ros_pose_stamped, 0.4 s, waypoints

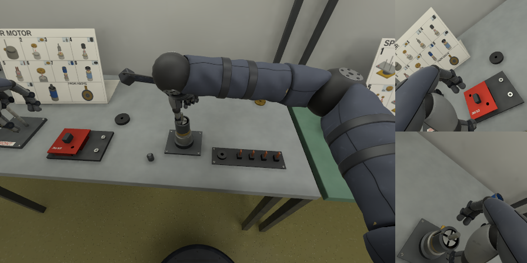R 516 49 159, 0 1 -100, 99 -12 0, 54, tips 15 12 124, 23 81 125, 6 81 125, -10 42 57, -22 41 53. L 435 431 222, 0 -1 -100, -100 0 0, 56, tips 15 -11 124, 24 -82 126, 7 -82 125, -10 -41 66, -21 -39 59. Base. Head 0 50. Camera 127 0 527, 64 0 -76, 0 -100 0
right_pose: {position: {x: 0.5156, y: 0.0495, z: 0.1587}, orientation: {x: -0.747, y: -0.665, z: -0.003, w: 0.005}}
right_gripper: {position: 0.0539}
right_thumb: {thumb_x: 0.0152, thumb_y: 0.0122, thumb_z: 0.1243}
right_index: {index_x: 0.0234, index_y: 0.0811, index_z: 0.1253}
right_middle: {middle_x: 0.0060, middle_y: 0.0810, middle_z: 0.1253}
right_ring: {ring_x: -0.0098, ring_y: 0.0422, ring_z: 0.0573}
right_little: {little_x: -0.0220, little_y: 0.0409, little_z: 0.0525}
left_pose: {position: {x: 0.4351, y: 0.4311, z: 0.2215}, orientation: {x: 0.709, y: -0.706, z: 0.003, w: 0.003}}
left_gripper: {position: 0.0557}
left_thumb: {thumb_x: 0.0152, thumb_y: -0.0112, thumb_z: 0.1244}
left_index: {index_x: 0.0238, index_y: -0.0819, index_z: 0.1256}
left_middle: {middle_x: 0.0065, middle_y: -0.0818, middle_z: 0.1254}
left_ring: {ring_x: -0.0102, ring_y: -0.0406, ring_z: 0.0663}
left_little: {little_x: -0.0211, little_y: -0.0388, little_z: 0.0595}
base: {forward: 0.0000, left: 0.0000, turn_left: 0.000}
head: {pan: -0.004, tilt: 0.871}

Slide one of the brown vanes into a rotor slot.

right_pose: {position: {x: 0.5156, y: 0.0495, z: 0.1907}, orientation: {x: -0.747, y: -0.665, z: -0.002, w: 0.005}}
right_gripper: {position: 0.0558}
right_thumb: {thumb_x: 0.0153, thumb_y: 0.0115, thumb_z: 0.1242}
right_index: {index_x: 0.0233, index_y: 0.0816, index_z: 0.1253}
right_middle: {middle_x: 0.0060, middle_y: 0.0815, middle_z: 0.1253}
right_ring: {ring_x: -0.0097, ring_y: 0.0393, ring_z: 0.0642}
right_little: {little_x: -0.0217, little_y: 0.0400, little_z: 0.0578}
left_pose: {position: {x: 0.4350, y: 0.4315, z: 0.2216}, orientation: {x: 0.707, y: -0.707, z: 0.002, w: 0.002}}
left_thumb: {thumb_x: 0.0152, thumb_y: -0.0113, thumb_z: 0.1244}
left_index: {index_x: 0.0238, index_y: -0.0820, index_z: 0.1256}
left_middle: {middle_x: 0.0066, middle_y: -0.0820, middle_z: 0.1254}
left_ring: {ring_x: -0.0103, ring_y: -0.0405, ring_z: 0.0649}
left_little: {little_x: -0.0211, little_y: -0.0389, little_z: 0.0590}
base: {forward: -0.0001, left: 0.0000, turn_left: 0.000}
